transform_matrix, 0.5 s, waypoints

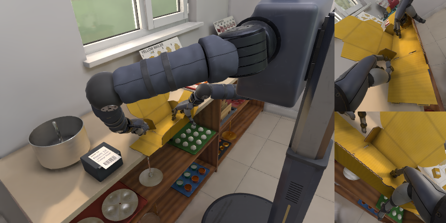R 440 -42 795, 4 -6 -100, 99 10 3, 96, tips 14 -17 120, 24 106 124, 6 105 125, -10 40 66, -21 39 60. L 514 196 810, 7 -16 -98, -38 91 -17, 0, tips 33 -78 95, 29 -110 121, 5 -40 64, -10 -37 59, -22 -37 54. Base. Camera -120 715 1433, 56 -64 -52, -78 -62 -8
right matrix: -0.101 0.994 0.036 0.440 0.993 0.103 -0.057 -0.042 -0.060 0.030 -0.998 0.795; gripper: 0.096; thumb: 0.014 -0.017 0.120; index: 0.024 0.106 0.124; middle: 0.006 0.105 0.125; ring: -0.010 0.040 0.066; little: -0.021 0.039 0.060
left matrix: -0.924 -0.377 0.069 0.514 -0.383 0.910 -0.160 0.196 -0.002 -0.175 -0.985 0.810; gripper: 0.000; thumb: 0.033 -0.078 0.095; index: 0.029 -0.110 0.121; middle: 0.005 -0.040 0.064; ring: -0.010 -0.037 0.059; little: -0.022 -0.037 0.054
base: 0.000 0.000 0.000

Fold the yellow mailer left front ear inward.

right matrix: -0.102 0.995 -0.014 0.436 0.993 0.101 -0.064 -0.044 -0.063 -0.020 -0.998 0.784; gripper: 0.093; middle: 0.006 0.095 0.127; little: -0.021 0.039 0.059
left matrix: -0.926 -0.371 0.068 0.520 -0.377 0.912 -0.161 0.216 -0.002 -0.175 -0.985 0.807; thumb: 0.032 -0.078 0.095; middle: 0.006 -0.039 0.064; little: -0.021 -0.038 0.054
